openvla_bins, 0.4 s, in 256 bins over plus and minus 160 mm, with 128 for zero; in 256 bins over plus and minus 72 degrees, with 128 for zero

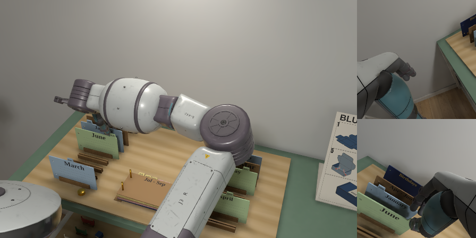R -240 27 1325, 3 75 66, 35 -62 70, 14, tips 21 41 153, 33 75 155, 9 76 154. L -715 -12 1236, -1 80 60, -21 59 -78, 119, tips 21 13 152, 30 -130 154, 6 -130 154. Base. Camera 985, 1 -80 -61

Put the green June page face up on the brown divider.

125 131 132 129 128 128 30 128 128 128 128 128 128 128 128 128 128 128 128 128 128 128 255 128 128 128 128 128 128 128 128 128 128 128 128
